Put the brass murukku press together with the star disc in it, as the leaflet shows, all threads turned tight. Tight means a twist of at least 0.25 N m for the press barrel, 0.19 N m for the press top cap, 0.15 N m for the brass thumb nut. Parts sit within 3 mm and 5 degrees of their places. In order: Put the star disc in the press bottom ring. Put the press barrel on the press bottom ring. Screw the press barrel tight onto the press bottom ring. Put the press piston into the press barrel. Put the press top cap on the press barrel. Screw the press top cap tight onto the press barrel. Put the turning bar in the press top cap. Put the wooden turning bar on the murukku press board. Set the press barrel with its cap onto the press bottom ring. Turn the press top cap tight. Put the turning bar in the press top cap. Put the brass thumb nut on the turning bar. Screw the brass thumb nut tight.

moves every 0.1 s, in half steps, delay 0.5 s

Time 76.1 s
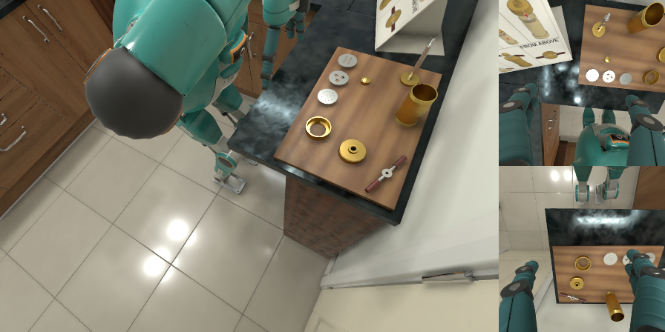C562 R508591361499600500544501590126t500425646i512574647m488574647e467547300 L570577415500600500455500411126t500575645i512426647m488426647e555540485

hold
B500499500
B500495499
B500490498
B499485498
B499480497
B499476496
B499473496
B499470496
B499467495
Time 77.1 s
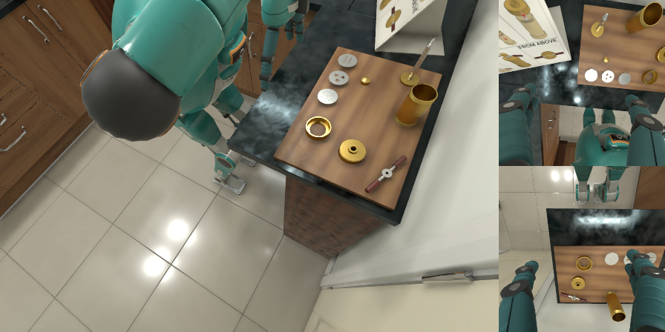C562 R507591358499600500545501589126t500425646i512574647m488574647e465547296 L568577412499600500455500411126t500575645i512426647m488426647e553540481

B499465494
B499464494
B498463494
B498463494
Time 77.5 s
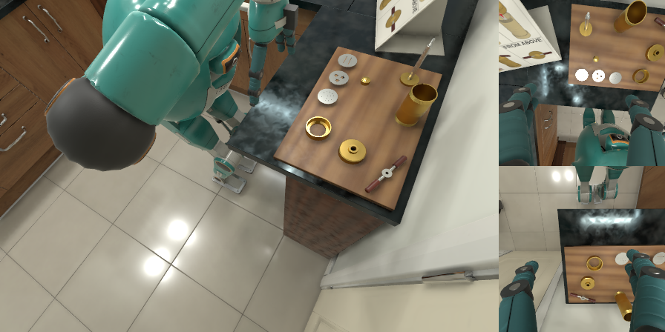C562 R501591348499600500546501589126t500425646i512574647m488574647e458547286 L563577401499600500454500411126t500575645i512426647m488426647e548540470

B499464495
B499465495
B499467495
B499469495
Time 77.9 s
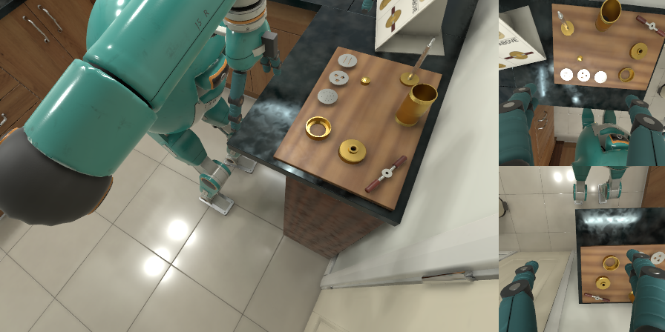C562 R492591333499600500547501588126t500425646i512574647m488574647e447547272 L555577386499600500452500412126t500575645i512426647m488426647e541540454

B499472495
B499477496
B499481497
B499485498
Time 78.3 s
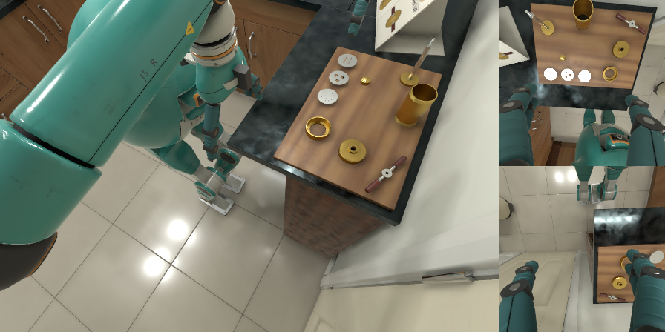C562 R483591319499600500549501587126t500425646i512574647m488574647e438547259 L547577370500600500451500413126t500575645i512426647m488426647e534540439

B500489499
hold
hold
hold
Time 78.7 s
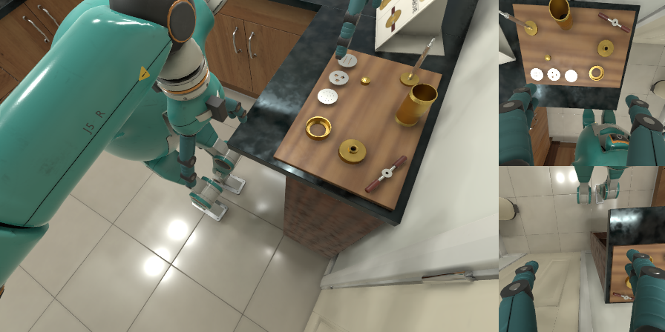C562 R476591308499600500550500587126t500425646i512574647m488574647e430547249 L540577358500600500450500414126t500575645i512426647m488426647e529540429

hold
hold
hold
hold
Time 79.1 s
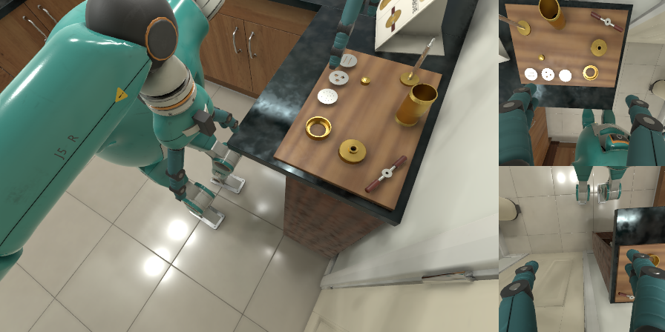C562 R474591304499600500550500587126t500425646i512574647m488574647e429547247 L538577355500600500450500414126t500575645i512426647m488426647e528540426

hold
L502510507500494500500t500492500i500509500m500509500
L506522515500488500500t500488500i500512500m500512500
L510538527500480500500t500489500i500511500m500511500
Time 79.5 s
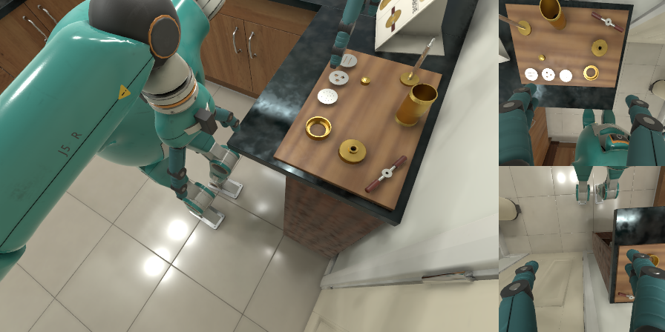C562 R474591305499600500550501587126t500425646i512574647m488574647e429547247 L539577355500600500450500414126t500575645i512426647m488426647e528540426

L511552536500474500500t500491499i500511499m500511499
L513560541500468500500t500493500i500511500m500511500
L515562541500466500500t500494500i500504500m500504500
L515564543500466500500t500494500i500505500m500505500
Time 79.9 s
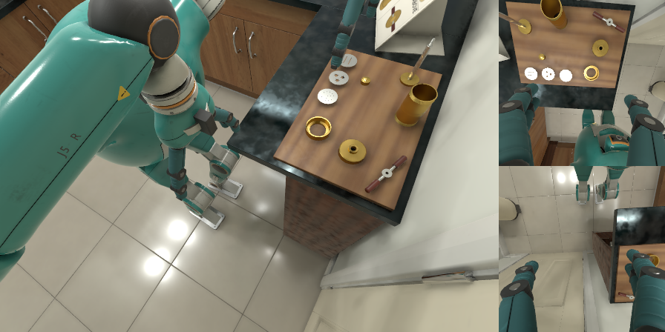C562 R474591305499600500550501587126t500425646i512574647m488574647e429547247 L539579357500600500453500412117t500568646i512434647m488434647e528541428

L514564545500466500500t500500501e494524549
L514564545500466500500t500492501i500512500m500512500
L515564543500464500500t500498500i500501500m500501500
L517564544500466500500t500499499i500501500m500501500
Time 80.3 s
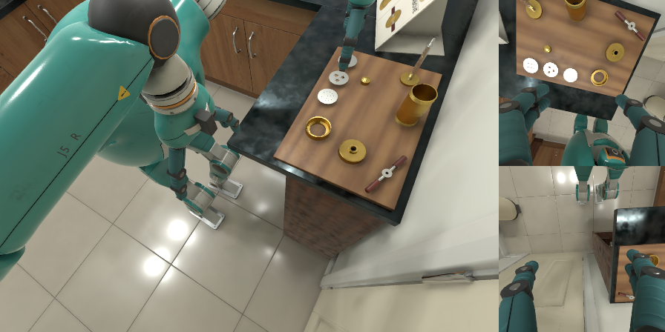C562 R474591305499600500550501587126t500425646i512574647m488574647e429547247 L542591365500600500474500403095t500558646i512446647m488446647e529547438

L517562544500466500500t500500499i500496500m500496500
L515562543500466500500
L515564543500466500500
L513560541500468500500
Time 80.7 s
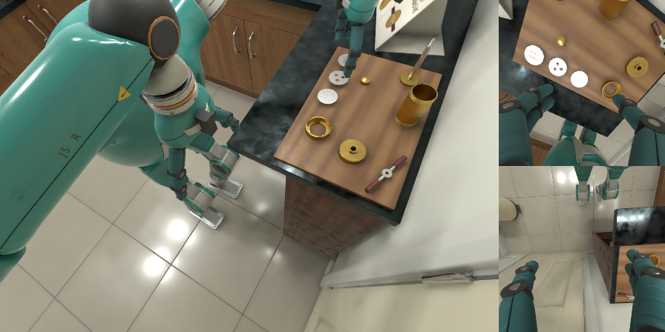C562 R474591305499600500550501587126t500425646i512574647m488574647e429547247 L545605375500600500501500400082t500552647i512453647m488453647e528553448

L513552536500472500500
L508538526501478498500
L505524517501486498500
L503512510
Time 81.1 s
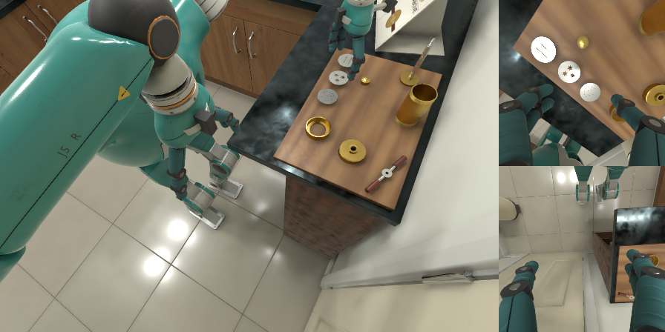C562 R474591305499600500550501587126t500425646i512574647m488574647e429547247 L548617383500600500523500403086t500553646i512449647m488449647e527557454

L501504503
L500500500500500500500
hold
L500502500t500494500i500504500m500504500
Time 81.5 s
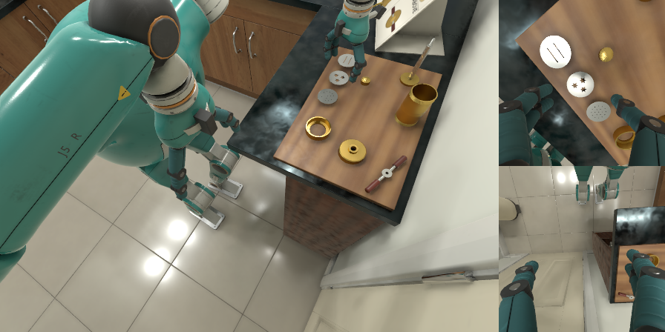C562 R474591305499600500550501587126t500425646i512574647m488574647e429547247 L550628390500600500542500409086t500552646i512449647m488449647e525563460

L501512498t500487500i500512500m500512500
L501524498502500501500e505496491
L501536498t500498500i500501500m500501500e506494489
L503540499502500501500t500490499i500507500m500507500e508500490
L500536500t500501500i500503500m500503500e508510494
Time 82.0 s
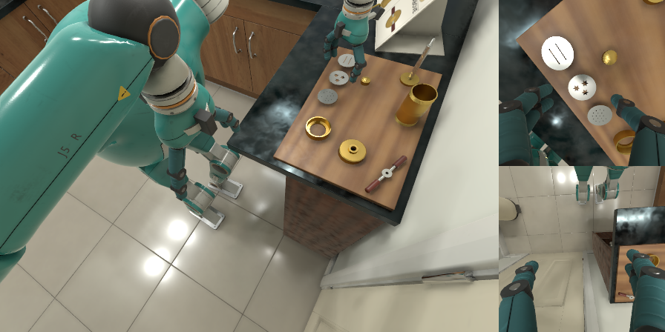C562 R474591305499600500550501587126t500425646i512574647m488574647e429547247 L550629391500600500542500409085t500551646i512449647m488449647e524563461

L500526500t500500499i500501500m500501500e506508496
L500514500t500502500i500501500m500501500
hold
Lm500501500
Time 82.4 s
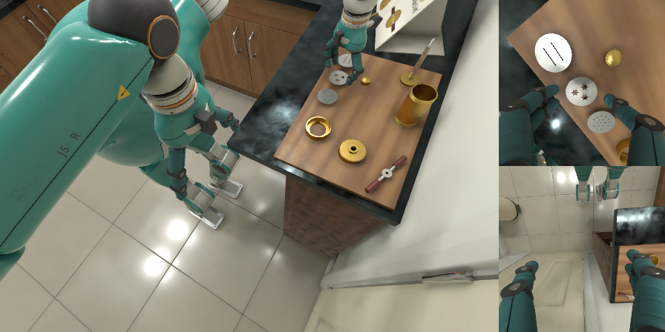C562 R474591305499600500550501587126t500425646i512574647m488574647e429547247 L551634390500600501542501409067t500542646i512458647m488458647e525562459

hold
Lt500496501i500504500m500504500
L500502500t500495500i500505500m500505500
L500500500
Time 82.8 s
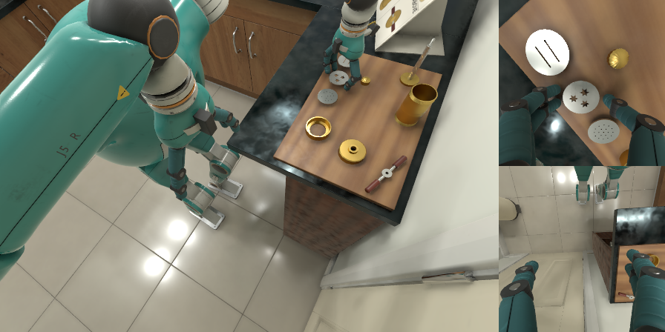C562 R474591305499600500550501587126t500425646i512574647m488574647e429547247 L551638390500600502542502409062t500540645i512461647m488461647e526563458

Lt500495500i500505500m500505500
Lt500495500i500505500m500505500
Lt500495500i500505500m500505500
Lt500495500i500505500m500505500
Lt500499500i500501500m500501500
Lt500493499i500505499m500504499
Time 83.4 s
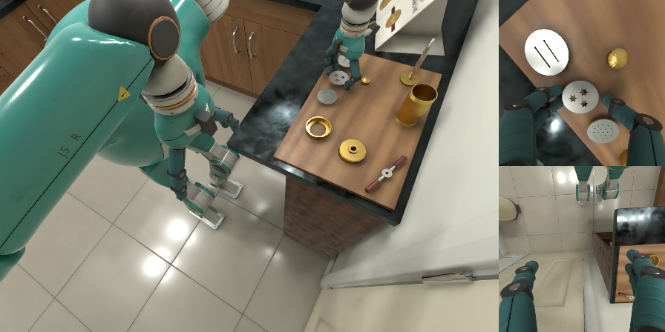C562 R474591305499600500550501587126t500425646i512574647m488574647e429547247 L551638390500600502542502409054t500537645i512465647m488465647e526563458

Lt500487497i500509498m500508498
Lt500483496i500512497m500511497
hold
Lt500483496i500512497m500512497
hold
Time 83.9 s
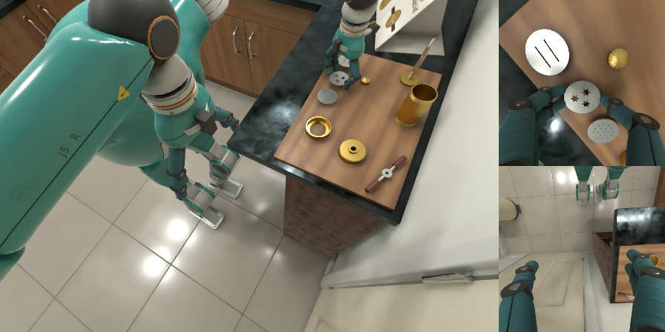C562 R474591305499600500550501587126t500425646i512574647m488574647e429547247 L551638390500600502542502409049t500535646i512469647m488469647e526563459

Lm500512498
L500496500
L499482497499494502500
L495468490500486500500
L486462468500478500500
L474464442498470499500
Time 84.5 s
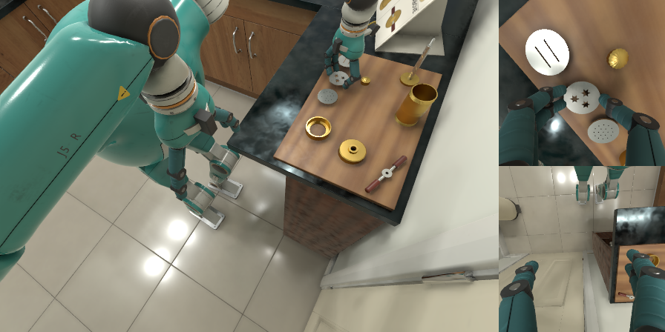C562 R474591305499600500550501587126t500425646i512574647m488574647e429547247 L551638390500600502542502409046t500533645i512470646m488470646e526563458

L464474422498466499500e523470440
L456488408500466500500
L453498403500466500500
L454504401498466499500
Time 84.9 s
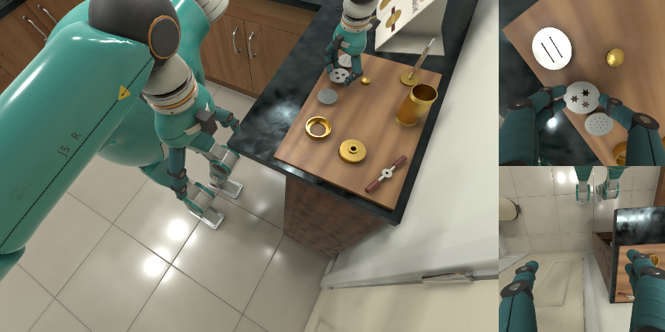C562 R474591305499600500550501587126t500425646i512574647m488574647e429547247 L549633387499600501551502414046t500533645i512470646m488470646e527562457

L457506409498468499500e517478408
L461504417498472499500e510480417
L471502437498480499500e505488438
L480502459497486501500e502494458
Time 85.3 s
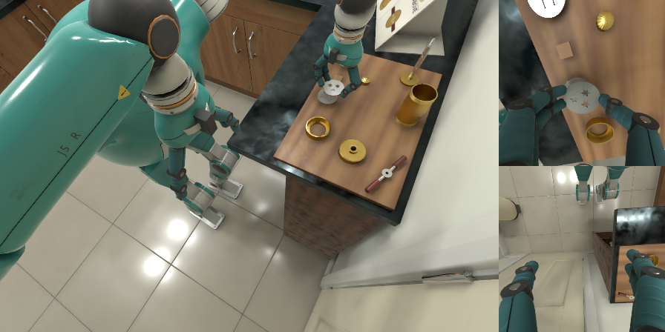C562 R474591305499600500550501587126t500425646i512574647m488574647e429547247 L540629368500600501571501430046t500533645i512470646m488470646e533556441

L492500480
L498500495
hold
hold
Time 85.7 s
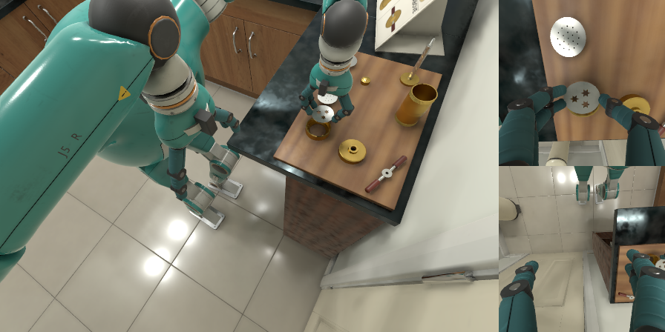C562 R474591305499600500550501587126t500425646i512574647m488574647e429547247 L532630351500600501584500445046t500533645i512470646m488470647e536552423

L502508501503500499500
L501514503
L499516502504500499500
L499516502
hold
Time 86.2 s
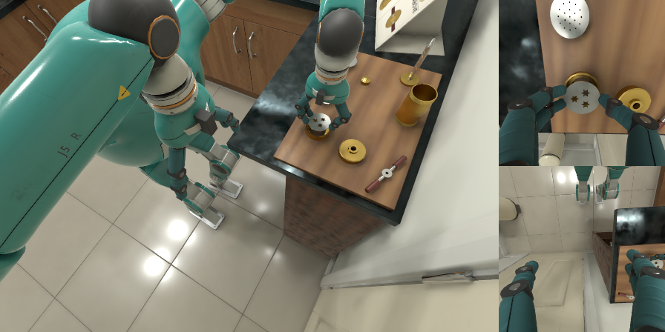C562 R474591305499600500550501587126t500425646i512574647m488574647e429547247 L531631348500600500585500448046t500533645i512470646m488470647e536552421

hold
hold
L500502500500496500500t500492498i500506499m500506499
L500502500500494500500t500501500i500501500m500501500
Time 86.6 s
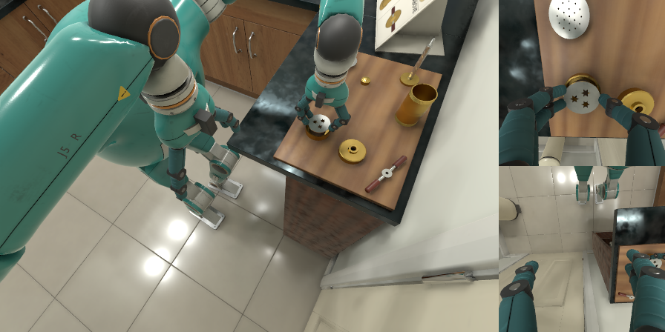C562 R474591305499600500550501587126t500425646i512574647m488574647e429547247 L531633348500600502585501448046t500533645i512470646m488470647e536553419

L500500500500492500500t500501500i500498500m500499500
L500498500500492500500t500502500i500497500m500497500
L502484501500490500500t500503500i500496500m500495500
L504464499500488500500t500507500i500491500m500491500
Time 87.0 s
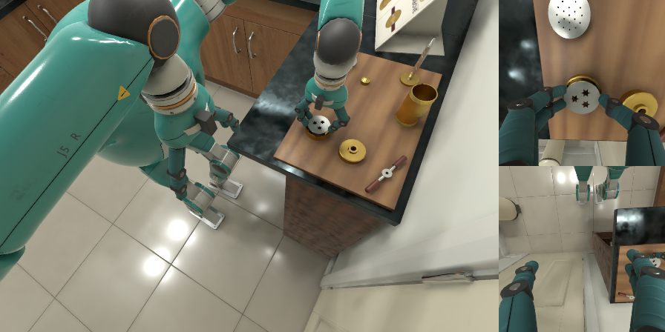C562 R474591305499600500550501587126t500425646i512574647m488574647e429547247 L531634349500600502586501449046t500533645i512470646m488470646e536553419

L516442501500482500500t500515500i500484500m500484500
L533428503498474499500t500514500i500483500m500484500
L556428504498468499500e488480517
L574440507500468500500m500494500e490484509
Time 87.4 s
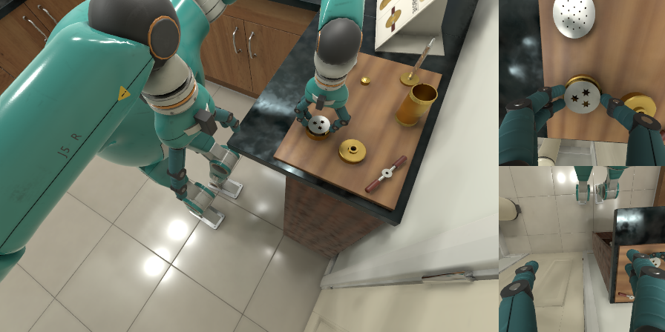C562 R474591305499600500550501587126t500425646i512574647m488574647e429547247 L531633349500600502589502454052t500536645i512467646m488467646e536552419

L590456510500468500500
L596468510500470500500
L600476509501472498500
L599480509501474498500
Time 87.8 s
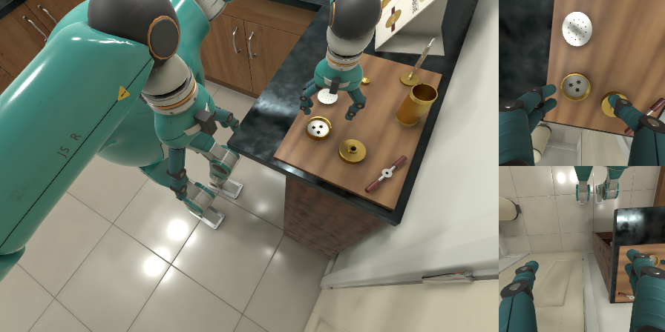C562 R474591305499600500550501587126t500425646i512574647m488574647e429547247 L538619349499600501596501471083t500551645i512451647m488451647e534548422

L600482509499472497500
L599486509499472497500
L592492509501472498500
L582500507501474498500
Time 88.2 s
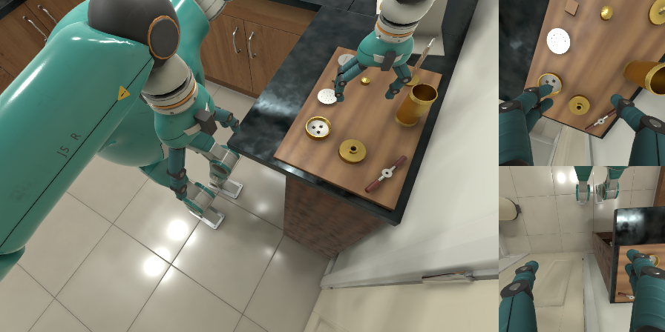C562 R474591305499600500550501587126t500425646i512574647m488574647e429547247 L559611351499600501600501494086t500552645i512449647m488449647e534549421

L556510504499480497500
L528516504499486497500
L510512501
hold
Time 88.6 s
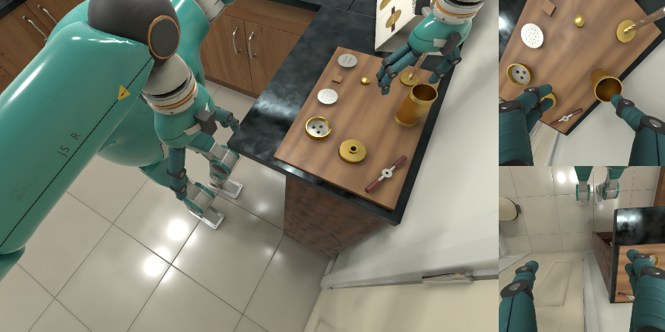C562 R474591305499600500550501587126t500425646i512574647m488574647e429547247 L580607353499600500599501515086t500552645i512449647m488449647e536552414

hold
hold
L500508500t500493500i500504500m500504500
L501516498t500492500i500505500m500505500
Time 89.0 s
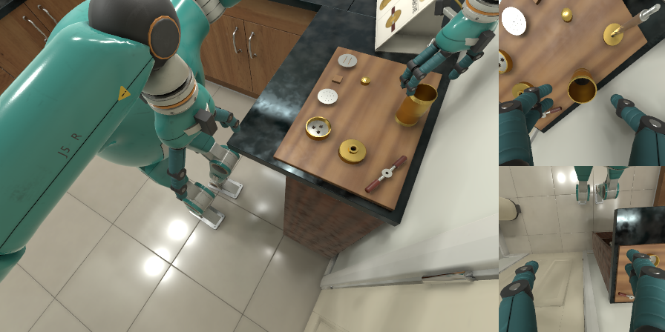C562 R474591305499600500550501587126t500425646i512574647m488574647e429547247 L588610354500600500597500525086t500552645i512449647m488449647e538555410

L501522498i500505500e501502498
L501524498t500498500i500505500m500505500
L500524500t500501500i500505500m500505500
L500524500t500501500i500505500m500505500
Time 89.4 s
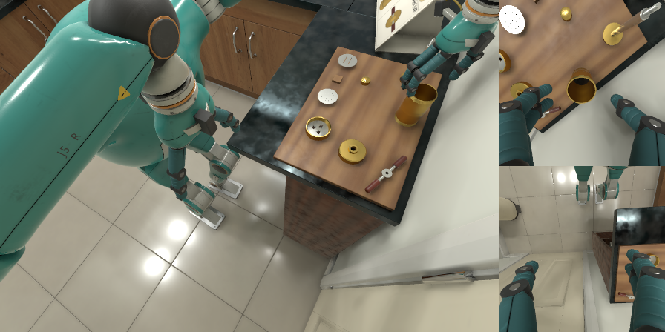C562 R474591305499600500550501587126t500425646i512574647m488574647e429547247 L588610354500600500597500525085t500551645i512449647m488449647e538555410

L500520500t500498500i500505500m500505500
L500516500t500497500i500505500m500505500
Lt500495500i500505500m500505500
Lt500495500i500505500m500505500
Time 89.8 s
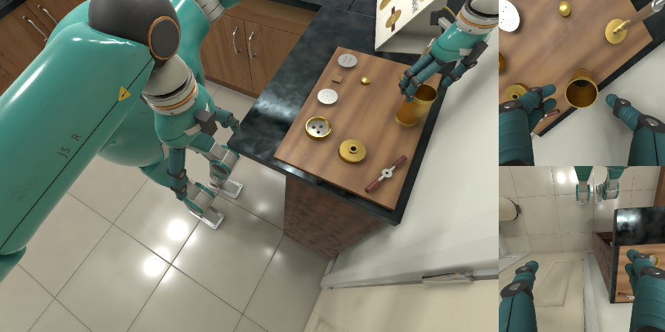C562 R474591305499600500550501587126t500425646i512574647m488574647e429547247 L588615354500600500597500525073t500545645i512455646m488455647e538556410

L500500500t500495500i500505500m500505500
Lt500495500i500505500m500505500
Lt500495500i500505500m500505500
Lt500495500i500505500m500505500
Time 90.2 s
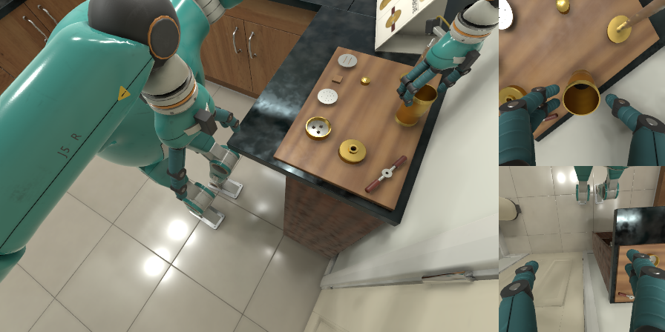C562 R474591305499600500550501587126t500425646i512574647m488574647e429547247 L588619354500600500597500525065t500543645i512461646m488461647e539558410

Lt500495500i500505500m500505500
Lt500495500i500499500m500501500
R501502503t500504500i500496500m500496500 Lt500491498i500507498m500507498
R506506515498500495500t500512500i500488500m500488500 Lt500481495i500516496m500515496
R511514529496502488500 L500498500500498500500t500473491i500523494m500523494
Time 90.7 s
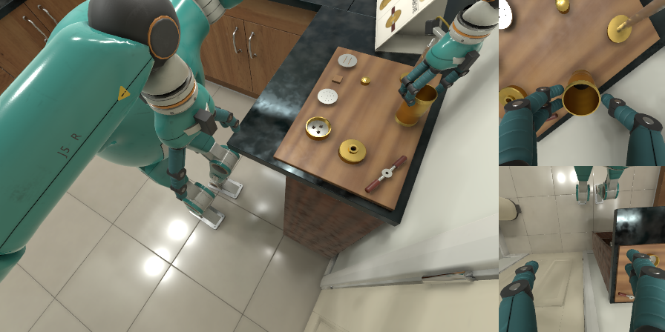C562 R474591305499600500550501587126t500425646i512574647m488574647e429547247 L588619354500600500597500525052t500536645i512467647m488467647e539558411

R518524551492502480500t500510499i500490499m500490499 L494488500500494500500
R525532568488502475500t500507499i500490499m500490499 L482476498500488500500t500473491i500522494m500522494
R531538576485504471500t500506500i500496500m500496500e561466555 L455470495500480500500
R535540576483504469500t500506500i500495500m500495500 L430472495500472500500
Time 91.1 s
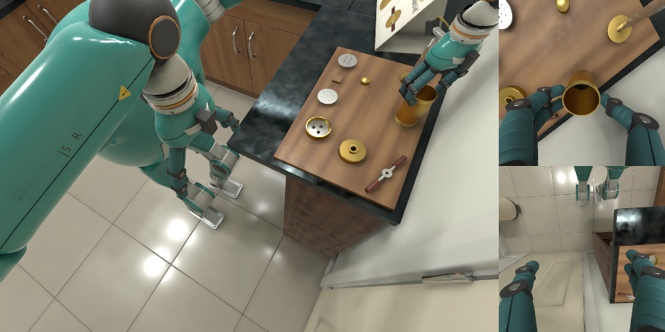C562 R474591306501600499550501587122t500430646i512569647m488569647e430547248 L588619354500600500597500525048t500533645i512468646m488468646e539558411

R540542575484504467500t500501500i500498500m500498500 L413478493500468500500
R543542572486504468500t500503501i500491500m500491500e588496583 L403484492500466500500
R548542570486504468500t500499500i500497500m500497500e587506592 L400488491499466502500
R551542566486506468500t500502500i500498500m500498500 L398490490499468502500
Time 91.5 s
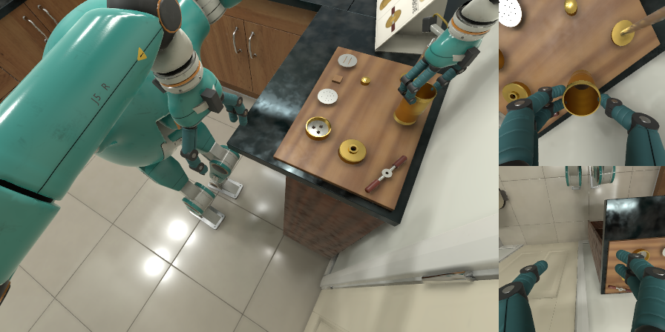C562 R480598319518598490552499585098t500441645i512556646m488556646e440542256 L583615353500600500594500534046t500533645i512469646m488469646e537554413

R556542564484506467500t500514500i500491500m500491500 L397490492499468502500e489484519
R559542561483504469500t500503500i500501500m500501500 L400488491499468502500e495494515
R563542558483504469500 L408490491499468502500e497496509
R565542552483506469500 L416492492499472502500e495492502
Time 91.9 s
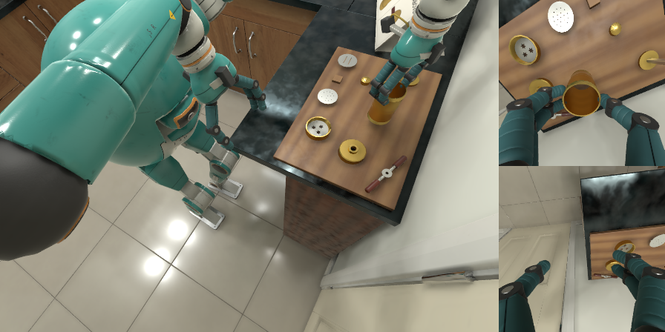C562 R490607335540589478554497584089t500444646i512550647m488550647e458540275 L563612351501600500583499556046t500533645i512469646m488469646e533547420

R566540546483506469500i500503500m500503500 L436492495499480502500
R562538541484506473500 L457496496500486500500
R547526529488504479500 L480498497
R530516517492502487500
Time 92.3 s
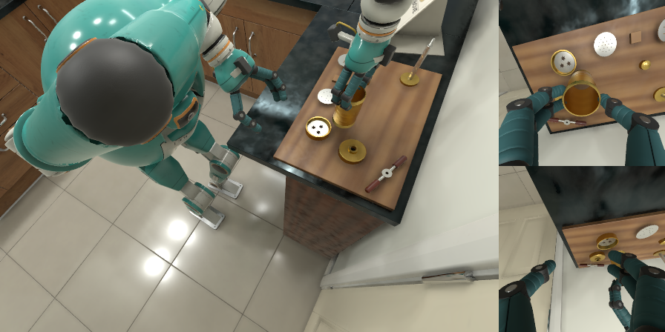C562 R503616348558574466556494582083t500449646i512549647m488549647e470541300 L541610349500600500567500574046t500533645i512469646m488469646e532545424

R517508506 L500498500499500502500
hold
hold
hold
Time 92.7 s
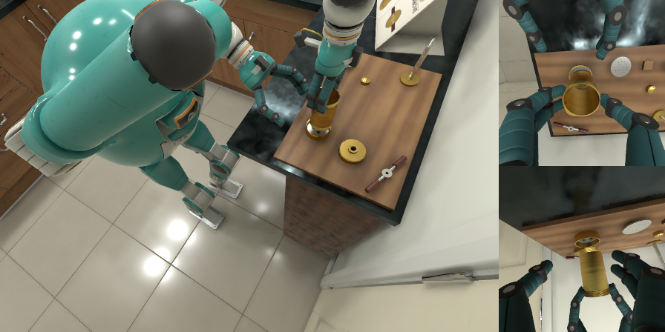C562 R515624357569557456558492581088t500447646i512552647m488552647e476548320 L531609348501600500559499581046t500533645i512469646m488469646e530543423

R508508494 L498510499
R519520488 L497522501501500498500
R531534477 L497526501
R538542471501500498500 L500520500
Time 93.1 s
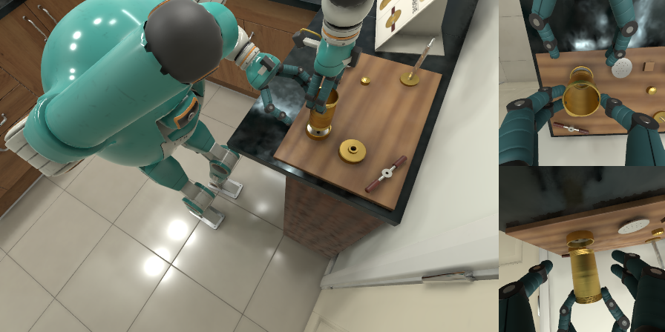C562 R518625358571554455558492581088t500447646i512552647m488552647e476550322 L531609348500600500559500581046t500533645i512469646m488469646e531543423

R538540471e510522489 L500516500
R534534476 L500512500
R527526482 L498506499
R519520488
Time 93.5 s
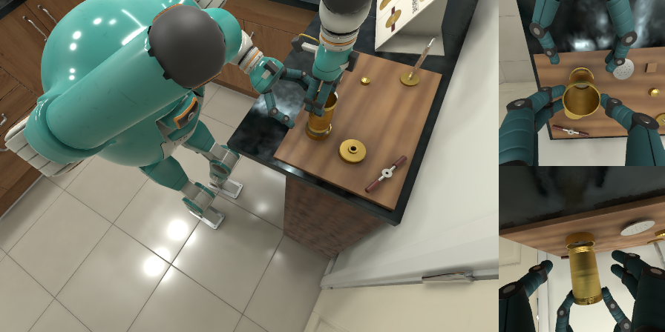C562 R522629355571554455558492581088t500447646i512552647m488552647e478553320 L531613349501600500558499581046t500533645i512469646m488469646e531544423

hold
R503502499
hold
hold
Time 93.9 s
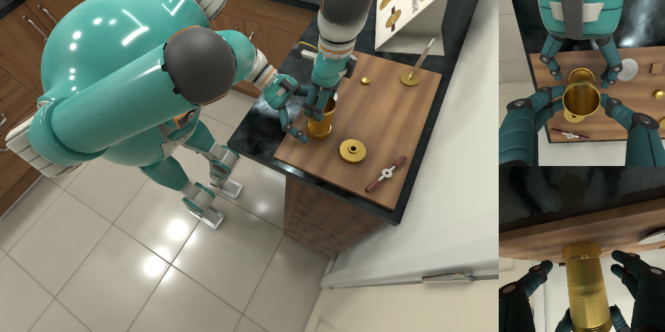C562 R529636350571554455558491581088t500447646i512552647m488552647e480557318 L531616348501600500558500581046t500533645i512469646m488469646e532545423

Rt500514500i500481500
Ri500480500
Ri500481500
Ri500484500
Ri500483499
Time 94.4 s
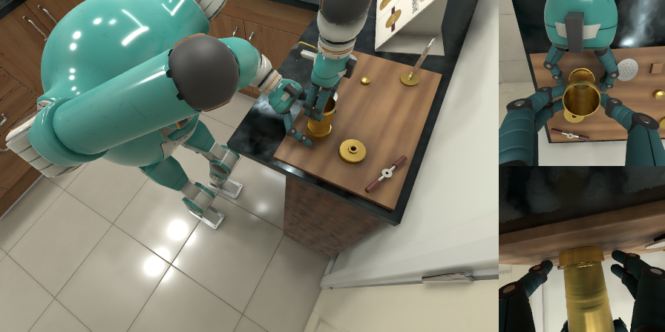C562 R530638349571554455558491581088t500447646i512552647m488552647e480558317 L531616348501600500558499581046t500533645i512469646m488469646e532545423

Rt500505499i500483498
Rt500508497
Rt500510497
Rt500512497
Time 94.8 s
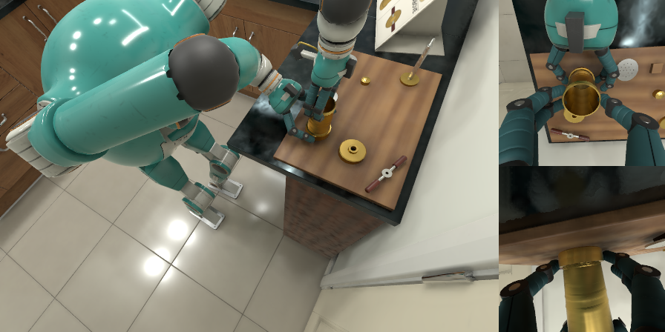C562 R530638349571554455558491581068t500460646i512536648m488552647e480558318 L531616348501600500559500581046t500533645i512469646m488469646e532545423

Rt500513498
Rt500513499
hold
L502502501500506500500t500471490i500523494m500523494
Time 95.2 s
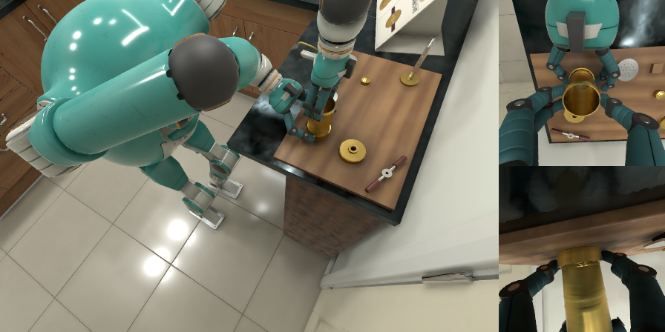C562 R530638349571554455558490581067t500460645i512535648m488552647e480558318 L531616348501600500559500581046t500533645i512469646m488469646e532545423

L502502501500544500500t500470489i500524493m500524493
L501502503501584498500
L501504503501602498500e508514503
L502504501503606499500
L500502500503606499500
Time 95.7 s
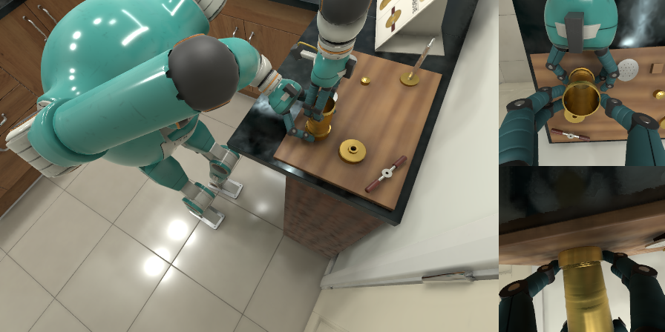C562 R530638349571554455558490581066t500461645i512536648m488552647e480558317 L531616348501600500560500580046t500533645i512469646m488469646e532545423

L500502500501606498500e508516503
L501502503500606500500
L501502503501608498500e506514502
L502504501501608498500
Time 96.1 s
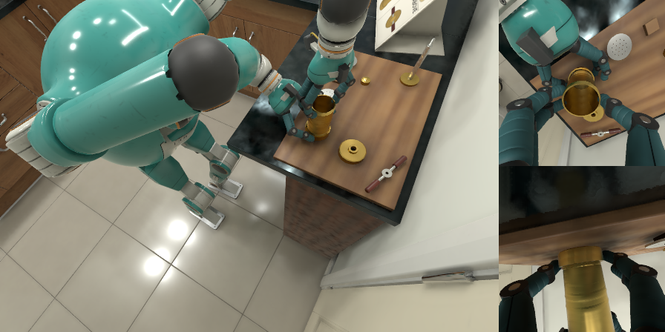C562 R530638349571554455558490581065t500461645i512536648m488552647e480558317 L531616348501600499597499523046t500532645i512469646m488469646e534548423

L502504501501606498500
L502502501501606498500e506512500
L502504501501606498500
L500504500500606500500
